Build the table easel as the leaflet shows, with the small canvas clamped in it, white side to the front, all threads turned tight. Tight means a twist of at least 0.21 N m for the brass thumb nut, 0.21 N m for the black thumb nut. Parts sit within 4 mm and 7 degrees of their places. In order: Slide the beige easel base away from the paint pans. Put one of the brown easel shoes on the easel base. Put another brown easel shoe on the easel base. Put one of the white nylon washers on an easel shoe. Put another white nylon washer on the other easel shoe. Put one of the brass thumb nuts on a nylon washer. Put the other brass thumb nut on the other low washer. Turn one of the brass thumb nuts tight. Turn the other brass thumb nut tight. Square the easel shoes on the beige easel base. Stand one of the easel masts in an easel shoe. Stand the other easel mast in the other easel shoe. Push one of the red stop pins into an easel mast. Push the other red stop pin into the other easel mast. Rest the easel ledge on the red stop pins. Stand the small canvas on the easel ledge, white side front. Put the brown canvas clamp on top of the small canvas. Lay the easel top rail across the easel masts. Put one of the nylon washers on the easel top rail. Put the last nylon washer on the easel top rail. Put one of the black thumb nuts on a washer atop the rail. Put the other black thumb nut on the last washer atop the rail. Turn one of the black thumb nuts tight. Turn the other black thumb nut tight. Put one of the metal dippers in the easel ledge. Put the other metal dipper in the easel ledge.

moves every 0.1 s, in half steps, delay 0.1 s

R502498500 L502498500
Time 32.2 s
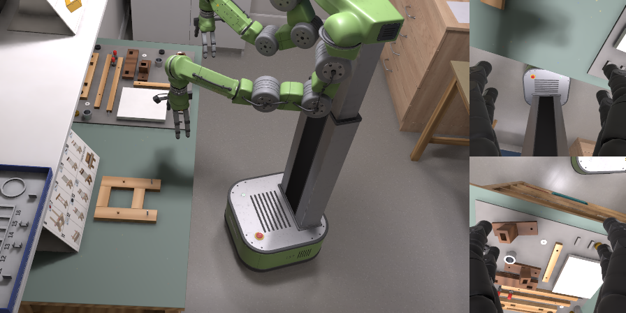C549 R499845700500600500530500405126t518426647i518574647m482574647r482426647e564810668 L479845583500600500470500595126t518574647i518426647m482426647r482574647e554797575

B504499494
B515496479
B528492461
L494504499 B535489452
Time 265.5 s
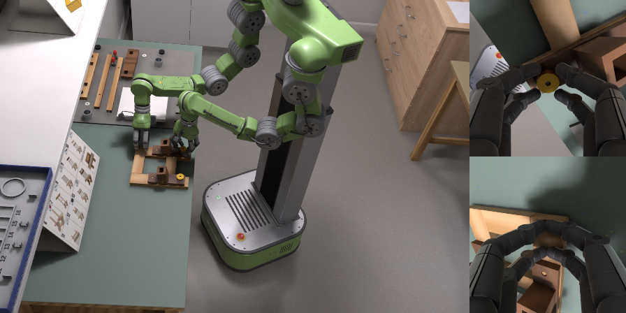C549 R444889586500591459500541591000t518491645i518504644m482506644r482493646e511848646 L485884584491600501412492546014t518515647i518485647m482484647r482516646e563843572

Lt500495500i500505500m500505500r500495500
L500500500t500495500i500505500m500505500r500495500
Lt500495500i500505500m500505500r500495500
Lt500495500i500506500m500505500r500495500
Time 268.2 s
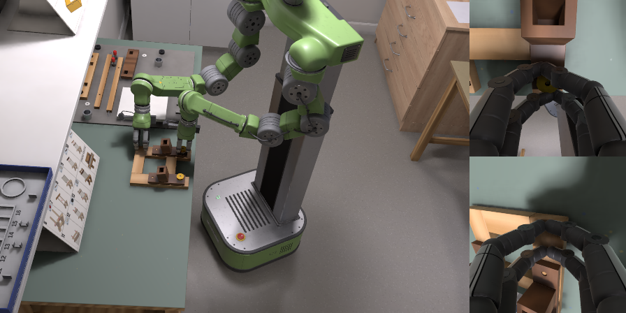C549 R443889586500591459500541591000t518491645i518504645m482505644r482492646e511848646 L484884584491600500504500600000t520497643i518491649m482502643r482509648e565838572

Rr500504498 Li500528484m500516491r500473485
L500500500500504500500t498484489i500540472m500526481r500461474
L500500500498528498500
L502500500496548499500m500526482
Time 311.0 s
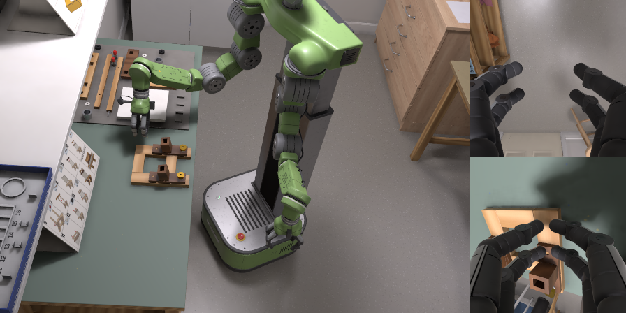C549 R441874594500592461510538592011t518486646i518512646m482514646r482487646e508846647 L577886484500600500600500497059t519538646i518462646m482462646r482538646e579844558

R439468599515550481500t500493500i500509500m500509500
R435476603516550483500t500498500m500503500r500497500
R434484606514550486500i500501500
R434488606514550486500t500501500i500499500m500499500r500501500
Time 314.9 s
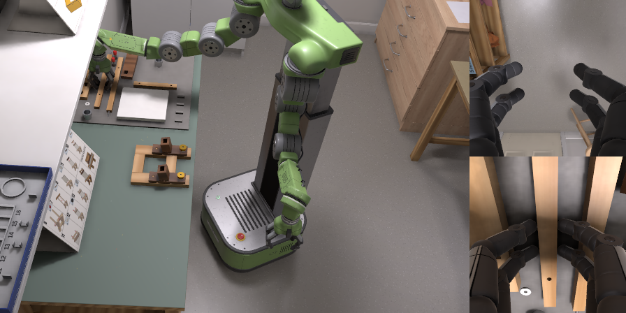C549 R390891675500600500600500500022t518481646i518519647m482519646r482481646e467825666 L577885484500600500600500497059t519538646i518462646m482462646r482538646e579843558

Rt500499500i500499500m500495500r500505500
Rt500504498i500492497m500493497r500507497
R502500500t500514494i500479490m500480491r500520491
Rt500523490i500468483m500469483r500532483
Rt500524489i500467482m500467482r500534482
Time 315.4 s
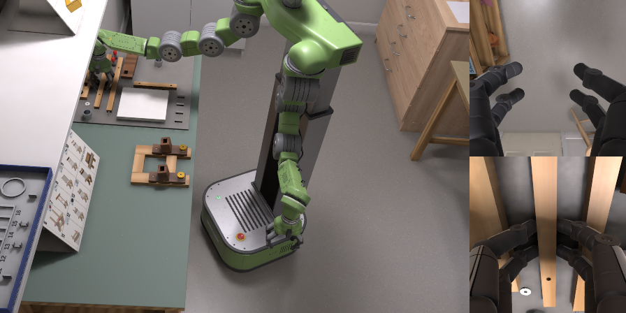C549 R390891675500600500600500500018t518482646i518516646m482516646r482483646e467825666 L577885484500600500600500497059t519538646i518462646m482462646r482538646e579843558

Rr500533482
Rt500522489i500467482
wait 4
R502496502
hold
hold
hold
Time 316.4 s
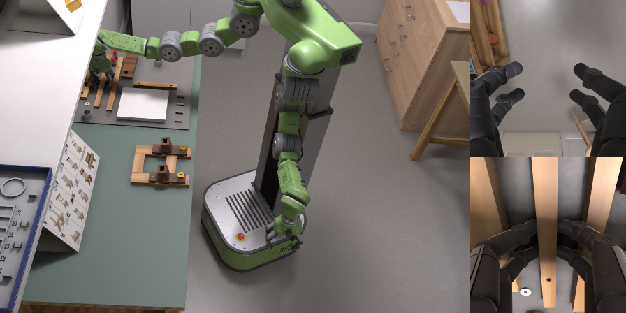C549 R390891675500600500600500500016t518484645i518516646m482516646r482484646e467825667 L577885484500600500600500497059t519538646i518462646m482462646r482538646e579843558

R502476500
R504454499
R504434497
R507424493500496502500
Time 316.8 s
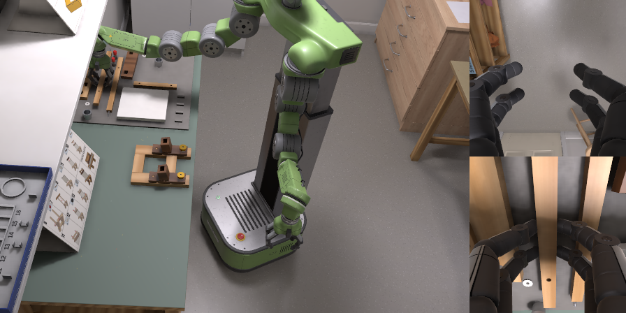C549 R390885675500600500600500500016t518484645i518516646m482516646r482484646e467825666 L577885484500600500600500497059t519538646i518462646m482462646r482538646e579843558

R521418468502482514500
R543426439502470526500
R559434414505464532500
R566440403507462531500
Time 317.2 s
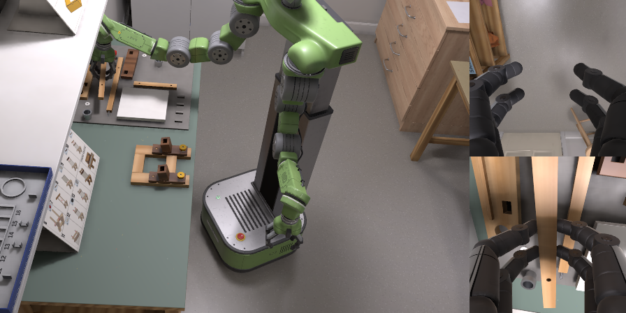C549 R395869666486599500598514514016t518484645i518516646m482516646r482484646e475829663 L577885484500600500600500497059t519538646i518462646m482462646r482538646e579843558

R567448398509462529500
R567456396511464529500
R565460397511466529500e577542464 Le500498498
R565460397513468528500
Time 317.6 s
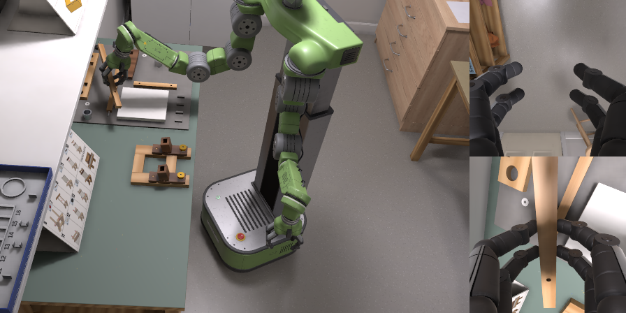C549 R408859645464593501585533540016t518484645i518516646m482516646r482484646e494839654 L577886484500600500600500497059t519538646i518462646m482462646r482538646e579843558

R567462396515468528500
R568462394517468530500
R566464394519470529500
R567466396519472529500
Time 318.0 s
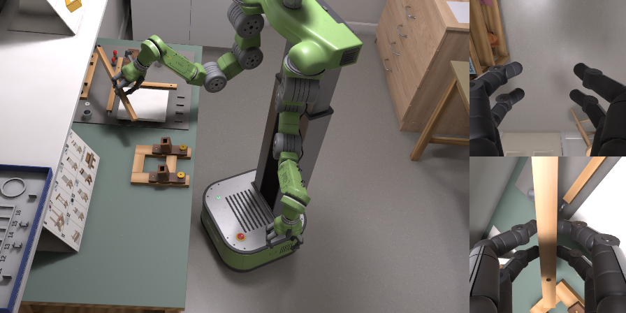C549 R421850623444583500565543562016t518484645i518516646m482516646r482484646e509846648 L577886484500600500600500497059t519538646i518462646m482462646r482538646e579843558

R565470397521474529500
R565472397523474529500
R564472395523474529500
R564472395525476529500
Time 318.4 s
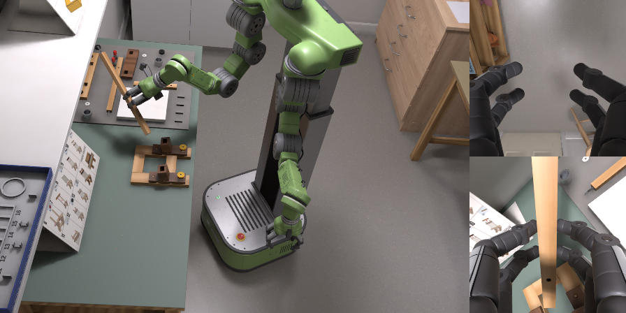C549 R435843601428569501542543580016t518484645i518516646m482516646r482484646e520848644 L577886484500600500600500497059t519538646i518462646m482462646r482538646e579843558

R564474395527478530500
R564476395527478530500
R564478393531478532500
R562482393534480533500
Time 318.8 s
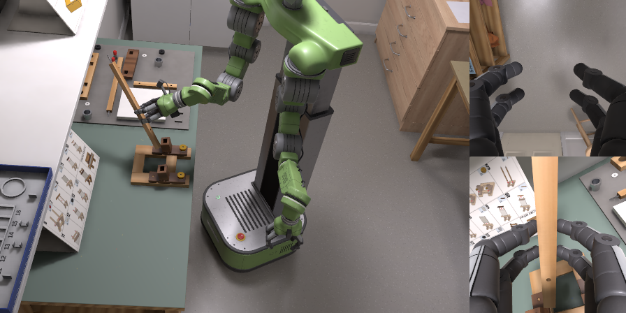C549 R448838578414552500520533592016t518484645i518516646m482516646r482484646e526848638 L577886484500600500600500497059t519538646i518462646m482462646r482538646e579843558

R558490394536482535500
R555496396538484537500
R540508419533486531500
R520518448526490524500
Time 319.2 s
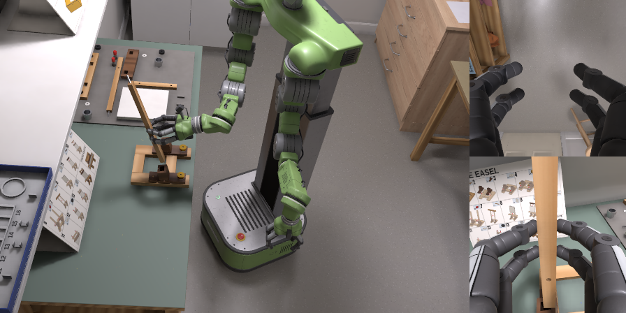C549 R459835555404528501503509600016t518484645i518515646m482516646r482484646e530847627 L577886483500600500600500497059t519538646i518462646m482462646r482538646e579843558

R506516477
R501506496505498503500
hold
hold
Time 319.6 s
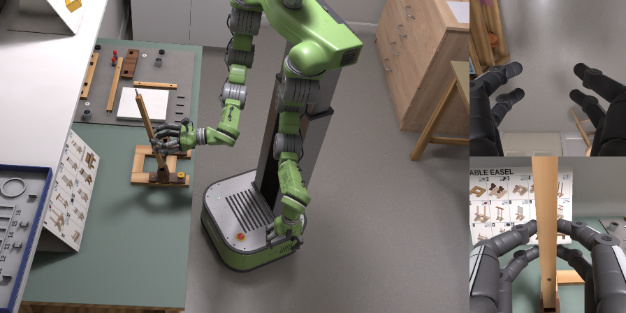C549 R461838550402520500500499600016t518484645i518515646m482516646r482484646e531847624 L577886484500600500600500497059t519538646i518462646m482462646r482538646e579843558

hold
hold
R499500504
R497500507
hold
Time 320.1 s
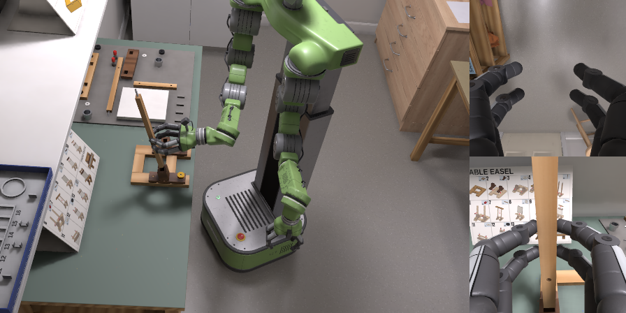C549 R461838551402520500499500600016t518484645i518515646m482516646r482484646e531847624 L577886484500600500600500497059t519538646i518462646m482462646r482538646e579843558

hold
hold
R504510499498500502500
R506520499
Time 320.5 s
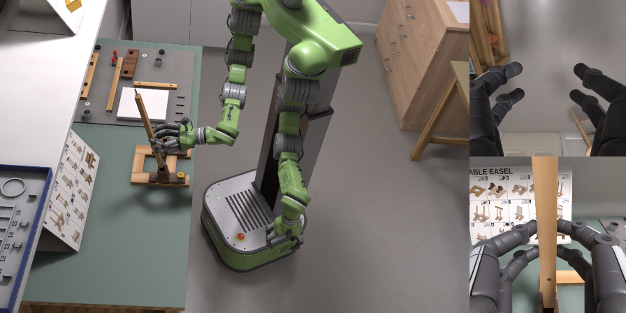C549 R460838551402520500500500600016t518484645i518515646m482516646r482484646e531847625 L577886484500600500600500497059t519538646i518462646m482462646r482538646e579843558

R506516501
hold
hold
hold
R502502502
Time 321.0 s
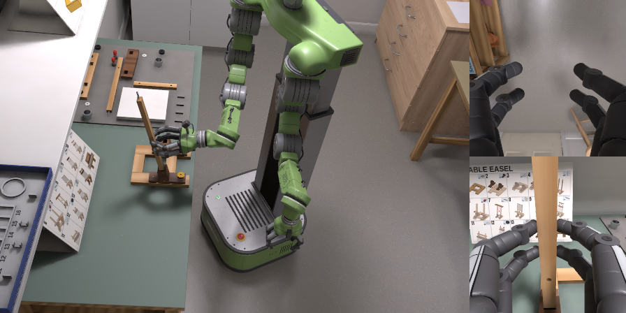C549 R461841550402519499499500600016t518484645i518515646m482516646r482484646e532848625 L577886484500600500600500497059t519538646i518462646m482462646r482538646e579843558

R502506502502502500500
R502508502
R503506504
R503504504
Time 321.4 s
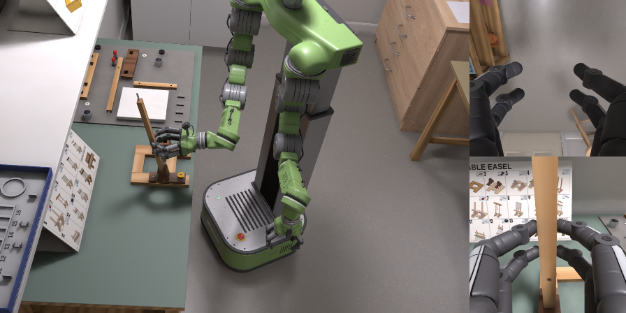C549 R461843550402520501500499600016t518484645i518516646m482516646r482484646e532848625 L577886484500600500600500497059t519538646i518462646m482462646r482538646e579843558

hold
hold
hold
R505514503
R509528503500498500500
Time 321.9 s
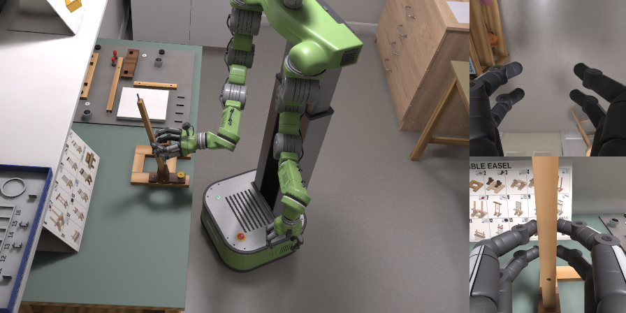C549 R462843550402520500500499600016t518484645i518516646m482515646r482484646e532848625 L577886484500600500600500497059t519538646i518462646m482462646r482538646e579843558

R509536503
R509534503
R507526503
R505516503
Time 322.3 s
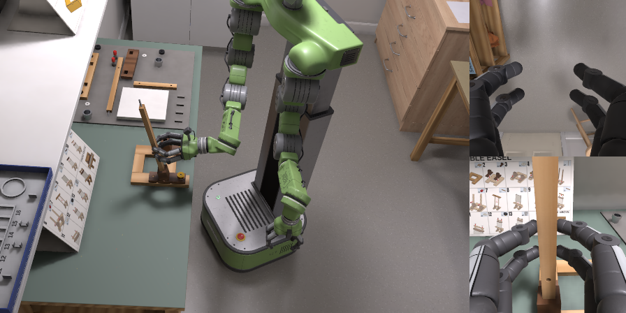C549 R463850550402520500499499600016t518484645i518516646m482515646r482484646e532850626 L577886484500600500600500497059t519538646i518462646m482462646r482538646e579843558

R503508504
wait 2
Rt500517493i500475489m500474488r500525488
Rt500506498i500491497m500491497r500509497
Rt500499500i500501500m500501500r500499500
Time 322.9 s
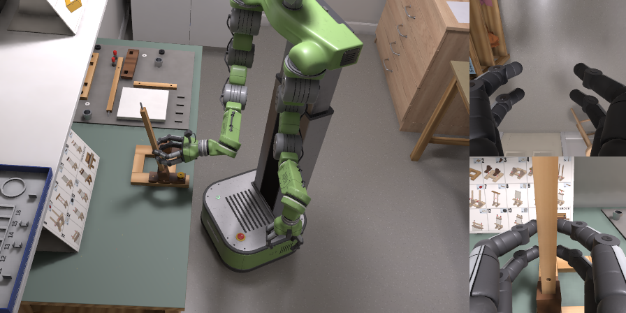C549 R464852550402520500499499600016t518484645i518516646m482516646r482484646e533851627 L577886484500600500600500497059t519538646i518462646m482462646r482538646e579843558

Rt500499500m500501500r500499500
Rt500498500i500501500m500502500r500499500
Rt500498500i500501500m500502500r500498500
Ri500501500
hold
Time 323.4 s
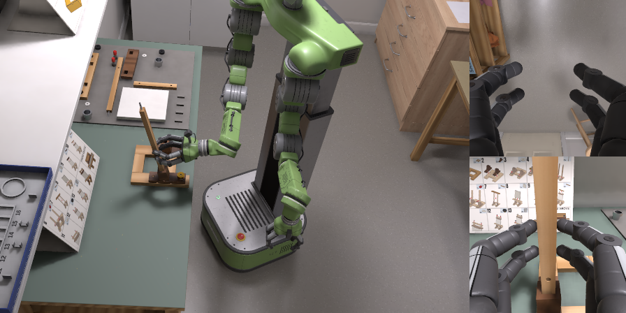C549 R464852550402520500499499600022t518481646i518518646m482519646r482481646e533851627 L577886484500600500600500497059t519538646i518462646m482462646r482538646e579843558

R505498503i500502500m500502500
R525494502t500499500i500503500m500502500r500499500
R547490503m500502500
R559486503t500498500r500498500
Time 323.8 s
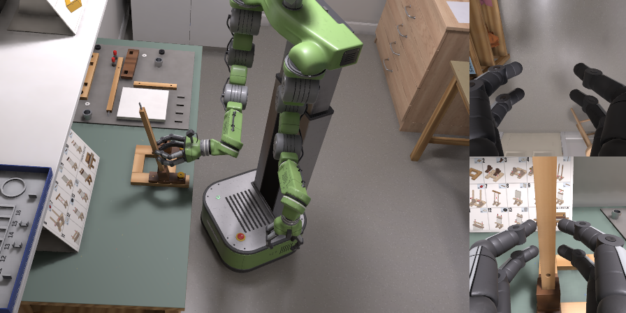C549 R467852551402520500499499600025t518480646i518520646m482521646r482480646e533850627 L577886484500600500600500497059t519538646i518462646m482462646r482538646e579843558

R555486501m500501500
R535490503
hold
hold
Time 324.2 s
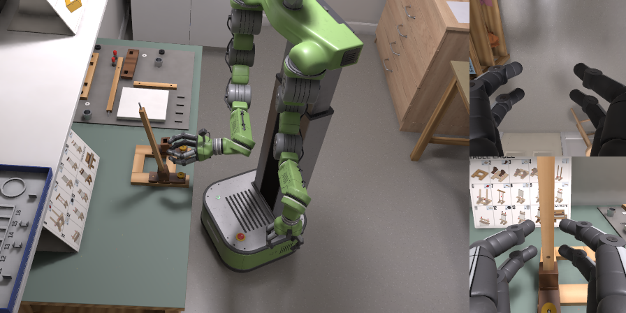C549 R476850551402520499499499600027t518478646i518522646m482522646r482478646e536850627 L577886484500600500600500497059t519538646i518462646m482462646r482538646e579843558

hold
R490502528488504500500
R480506556473508498500
R469514586457516499500
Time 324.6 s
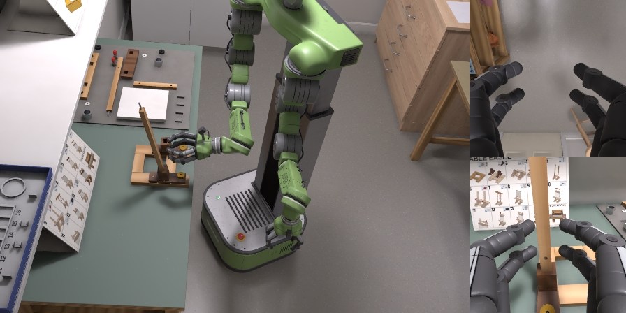C549 R474850554402520500501505600028t518478646i518522646m482522647r482478646e536851629 L577886483500600500600500497059t519538646i518462646m482462646r482538646e579843558

R458518604447524498500
R443520602445534499500
R429518592445544499500
R422516581447552500500
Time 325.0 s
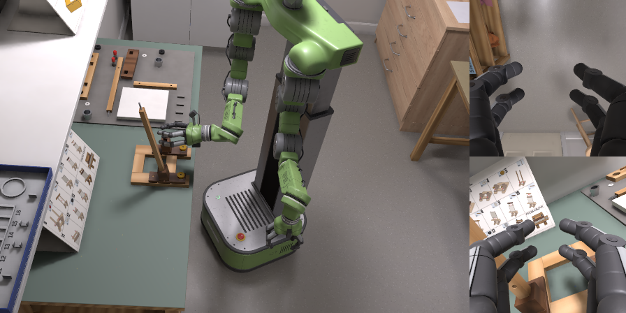C549 R464854574403524511520540589028t518478646i518522646m482522647r482478646e534855642 L577885484500600500600500497059t519538646i518462646m482462646r482538646e579843558

R417512578450556502500
R417508578454556503500
R420506581454558505500
R425506587455558509500
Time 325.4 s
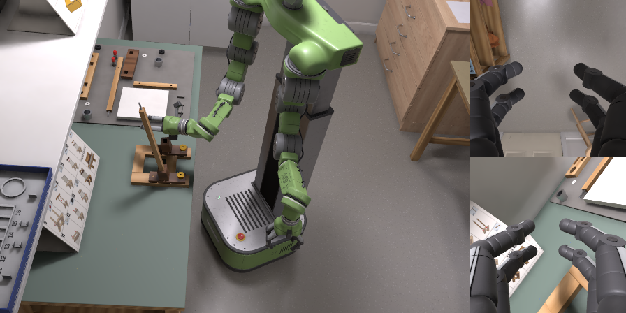C549 R447857591413531537548567556028t518478646i518522646m482522647r482478646e529855639 L577886483500600500600500497059t519538646i518462646m482462646r482538646e579843558

R429506590455558513500
R435508591458558515500
R440506592460558516500
R444506594460560518500
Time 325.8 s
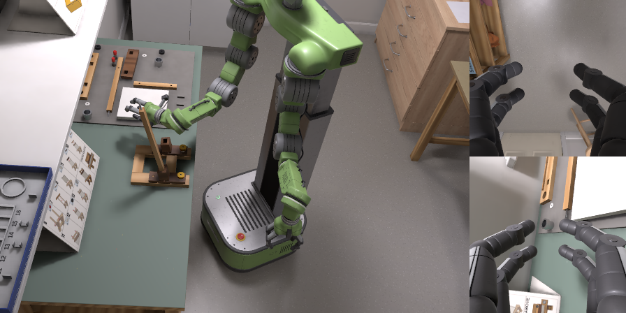C549 R433859610430540559555583509028t518478646i518522646m482522647r482478646e521853635 L577886484500600500600500497059t519538646i518462646m482462646r482538646e579843558

R448508593461560520500
R450512593459558523500
R453514590459556523500
R455516586459556523500
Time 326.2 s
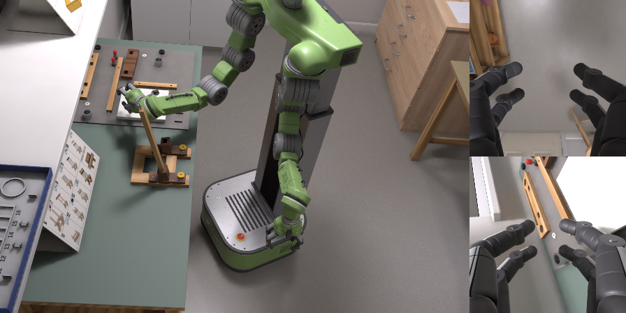C549 R423862630452550572536586464028t518478646i518522646m482522647r482478646e510851634 L577886484500600500600500497059t519538646i518462646m482462646r482538646e579843558

R458516580459556523500
R461518577459554525500
R465520576459554525500
R471522573461556522500
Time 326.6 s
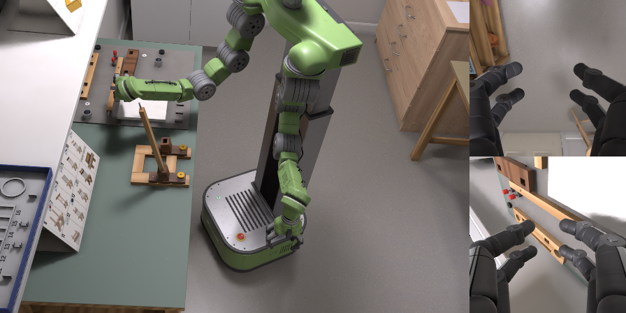C549 R414867646471565570500573432028t518478646i518522646m482522647r482478646e498848637 L577886484500600500600500497059t519538646i518462646m482462646r482538646e579843558

R475524571461558522500
R480524566463556522500
R481520562463556522500
R485516557463558522500
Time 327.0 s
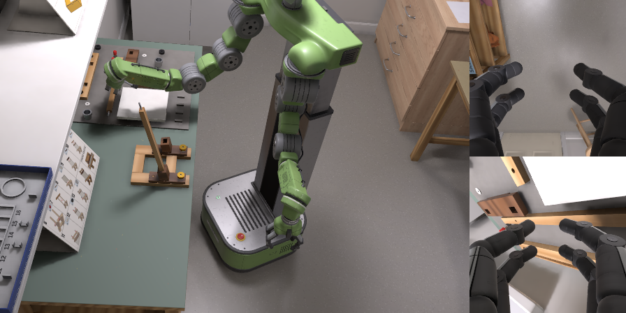C549 R409872660487580558459549423028t518478646i518522646m482522647r482478646e489845644 L577886484500600500600500497059t519538646i518462646m482462646r482538646e579843558

R486516553465560520500
R487514547464560518500
R486510543464560518500
R488508538464560516500
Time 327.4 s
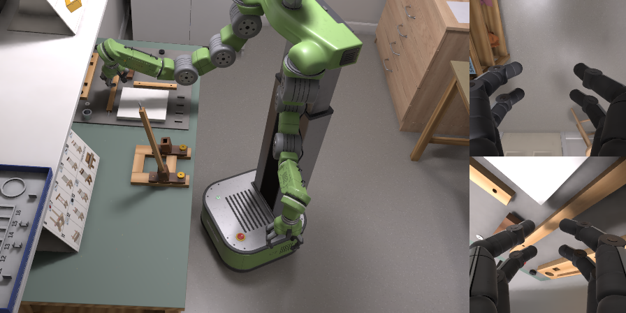C549 R406876670497592539423523441028t518478646i518522646m482522647r482478646e482842652 L577886484500600500600500497059t519538646i518462646m482462646r482538646e579843558

R491506536464562514500
R492504530463562512500
R494504525465558510500
R495502521471548507500
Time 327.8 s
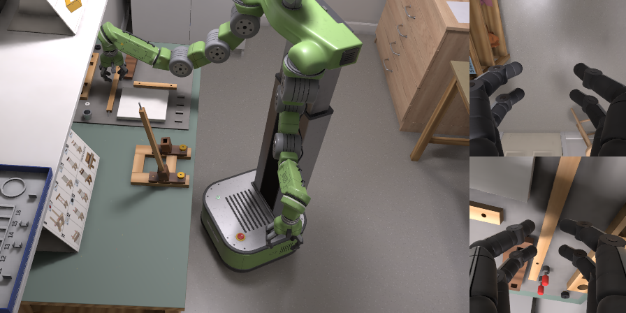C549 R404878676500599514403504478028t518478646i518522646m482522647r482478646e477840662 L577885484500600500600500497059t519538646i518462646m482462646r482538646e579843558

R496498515476538504500
R499496508486520502500
R502496502496506501500
hold
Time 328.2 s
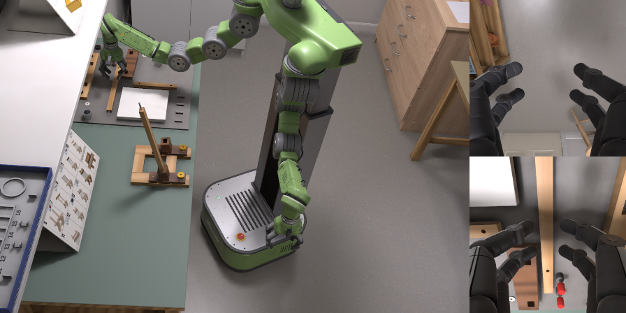C549 R403878679500600500400500500028t518478646i518522646m482522647r482478646e476838668 L577885484500600500600500497059t519538646i518462646m482462646r482538646e579843558

R502498500
R502502500
R502516500
R504532497
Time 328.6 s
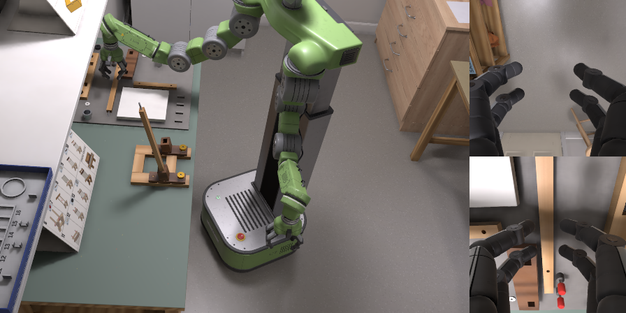C549 R403879679500600500400500500028t518478646i518522646m482522647r482478646e476839668 L577885484500600500600500497059t519538646i518462646m482462646r482538646e579843558

R504542497
R504546499
R502540500
R502530500
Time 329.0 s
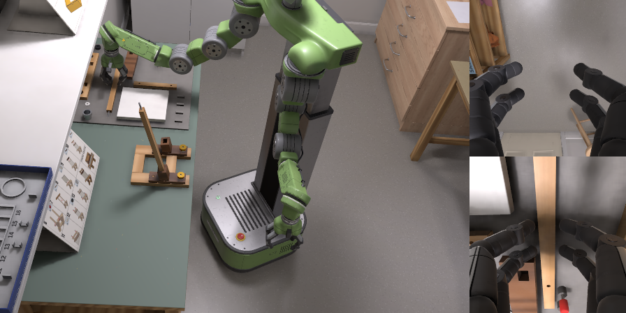C549 R403888678500600500400500500028t518478646i518522646m482522647r482478646e478841667 L577885484500600500600500497059t519538646i518462646m482462646r482538646e579843558

R502514500
hold
hold
hold
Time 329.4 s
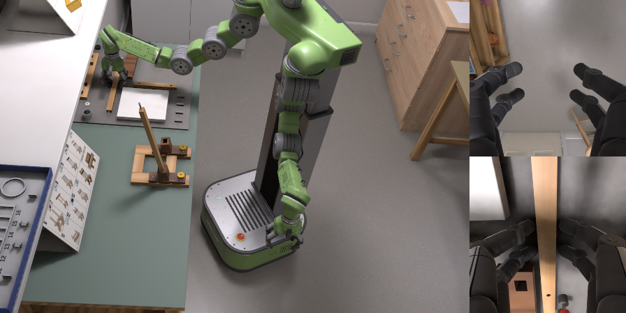C549 R403891678500600500400500500028t518478646i518522646m482522646r482478646e478842667 L577885484500600500600500497059t519538646i518462646m482462646r482538646e579843558

Rt500504500i500495500m500495500r500504500
hold
Rr500504500
Rt500504500i500495500m500495500r500504500
Rt500499500i500499500m500495500r500505500
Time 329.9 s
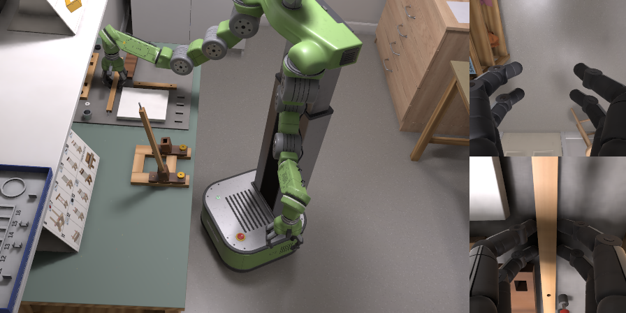C549 R403891678500600500400500500020t518482646i518517647m482517647r482481647e478842667 L577885484500600500600500497059t519538646i518462646m482462646r482538646e579843558

Rt500503499i500493498m500493498r500506498
Rt500513495i500480491m500481491r500519492
Rt500522490i500469483m500469483r500531483
Rt500524488i500467481m500467481r500534481
Rt500523489i500468483m500468482
Rr500533482
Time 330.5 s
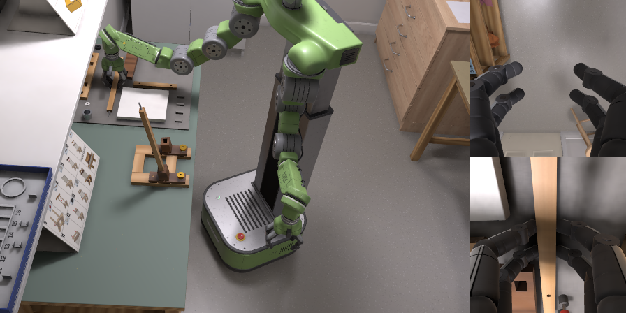C549 R403891678500600500400500500016t518483646i518515645m482515646r482483646e479842667 L577885484500600500600500497059t519538646i518462646m482462646r482538646e579843558

hold
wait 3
R504498499
hold
hold
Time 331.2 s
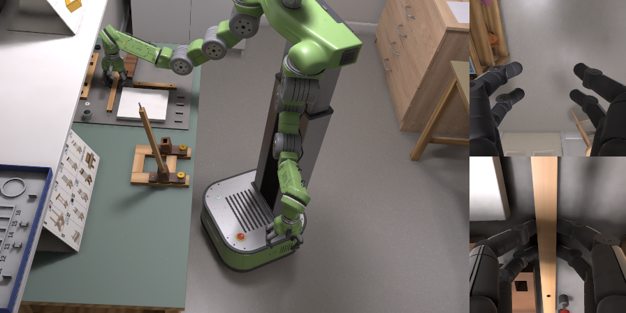C549 R404891678500600500400500500016t518483645i518515646m482515646r482483646e479842667 L577885484500600500600500497059t519538646i518462646m482462646r482538646e579843558

R502496500
hold
R502494500
R502478500
R502456500
R502436500
